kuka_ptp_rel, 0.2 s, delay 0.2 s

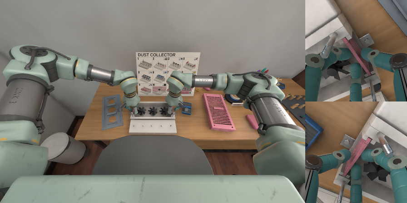R joints 80 30 -96 107 -135 104 136, 459 -125 49, 1 -6 -100, 1 100 -6, 18, tips 0 -18 147, 15 9 146, -14 8 147. L joints 97 26 -119 108 -115 77 148, 457 120 50, 1 3 -100, 2 100 3, 18, tips 0 17 146, 15 -9 146, -14 -9 146. Torso joints 343. Base. Head 0 52. Camera 102 0 591, 61 0 -79, 0 -100 0

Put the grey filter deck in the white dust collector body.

R: PTP_REL {A1 5.98, A2 0.38, A3 -0.34, A4 -0.42, A5 5.45, A6 0.78, A7 -15.11}
R: GRIP(41.0)
L: PTP_REL {A1 3.73, A2 1.00, A3 0.51, A4 -1.43, A5 4.28, A6 1.74, A7 -12.97}
L: GRIP(43.5)
